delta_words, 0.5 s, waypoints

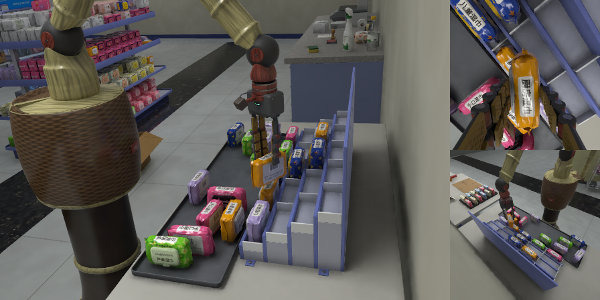R 73 468 1012, 0 100 0, 61 0 -79, 44. Base. Camera 678, -4 40 92, 100 10 0

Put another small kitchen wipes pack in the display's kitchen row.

R right 57 down 12 away 3 ccw 35 close 3 B500500500
